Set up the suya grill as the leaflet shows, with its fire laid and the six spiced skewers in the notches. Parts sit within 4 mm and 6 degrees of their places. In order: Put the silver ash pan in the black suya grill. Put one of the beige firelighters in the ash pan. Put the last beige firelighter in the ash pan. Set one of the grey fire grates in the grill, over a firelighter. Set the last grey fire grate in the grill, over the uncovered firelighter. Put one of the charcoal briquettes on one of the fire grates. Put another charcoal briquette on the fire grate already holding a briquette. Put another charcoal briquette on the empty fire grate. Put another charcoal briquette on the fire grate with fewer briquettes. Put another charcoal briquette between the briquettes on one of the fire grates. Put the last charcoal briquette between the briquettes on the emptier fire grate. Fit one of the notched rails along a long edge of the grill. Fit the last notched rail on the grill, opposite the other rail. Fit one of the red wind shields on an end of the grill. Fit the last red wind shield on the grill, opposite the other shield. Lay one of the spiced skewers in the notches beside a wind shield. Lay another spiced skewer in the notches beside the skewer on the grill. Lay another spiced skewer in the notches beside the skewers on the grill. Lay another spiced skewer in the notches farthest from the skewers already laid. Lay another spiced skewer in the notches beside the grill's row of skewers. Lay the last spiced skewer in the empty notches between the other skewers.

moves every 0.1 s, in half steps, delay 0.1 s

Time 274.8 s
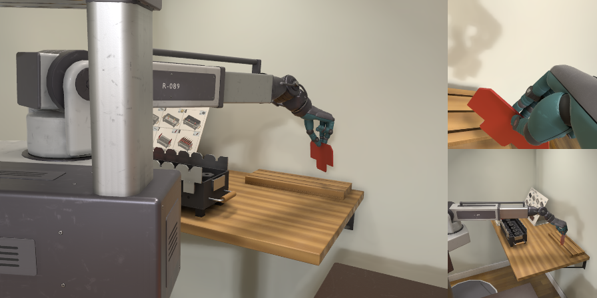C512 R575562577521597510590476538000t516542621i523557622m507555623r492529564l483531556e525519540

R477488452498536504500
R476490450498536504500
R476490450497536505500i500497499m499491495
R477488452497536505500
R477488452498536504500
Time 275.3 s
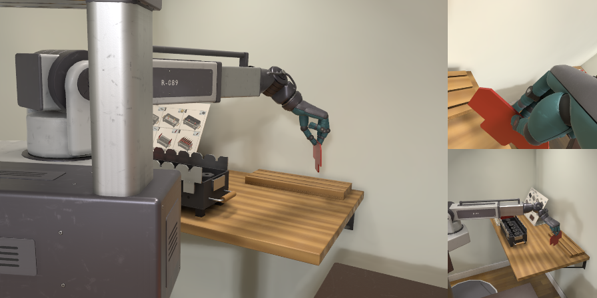C512 R569558563519598502598481506000t516542621i523557622m507555623r492529564l483531556e516515538

R476490450498538504500
R478490449499538506500
R479490450499536506500
R479492453499534506500
R480494458498530504500
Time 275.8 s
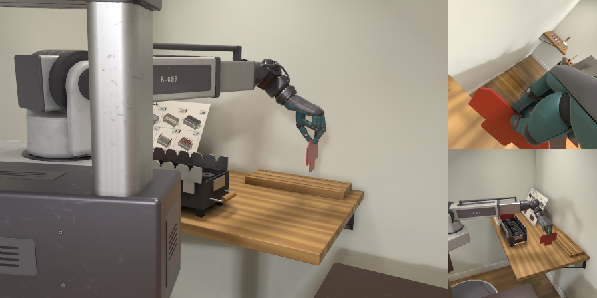C512 R563555549515599497595485473000t516542621i523557622m507555622r492529564l483531556e512510536

R486498465498522504500
R490500477500514503500
R494502489
hold
hold
